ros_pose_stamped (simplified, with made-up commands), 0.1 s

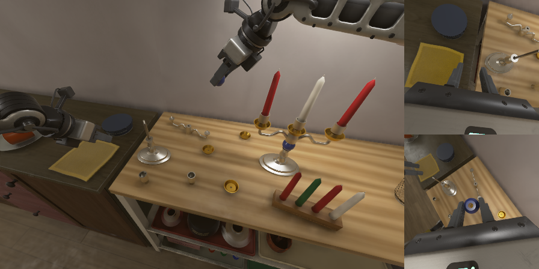R 555 -90 286, 36 43 -83, 76 -65 0, 32. L 519 275 124, 53 -19 -83, -34 -94 0, 39. Base. Head -5 43. Camera 123 -7 479, 73 -6 -68, -8 -100 0
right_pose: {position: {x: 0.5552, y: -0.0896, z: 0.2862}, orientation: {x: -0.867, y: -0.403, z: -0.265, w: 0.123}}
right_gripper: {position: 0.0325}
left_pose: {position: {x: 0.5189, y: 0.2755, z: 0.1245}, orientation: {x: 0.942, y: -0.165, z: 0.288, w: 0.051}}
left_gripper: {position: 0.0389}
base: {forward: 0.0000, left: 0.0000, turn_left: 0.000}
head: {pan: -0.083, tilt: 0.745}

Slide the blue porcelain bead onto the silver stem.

right_pose: {position: {x: 0.5444, y: -0.0396, z: 0.2662}, orientation: {x: -0.864, y: -0.410, z: -0.264, w: 0.125}}
right_gripper: {position: 0.0225}
left_pose: {position: {x: 0.5188, y: 0.2755, z: 0.1247}, orientation: {x: 0.942, y: -0.164, z: 0.289, w: 0.051}}
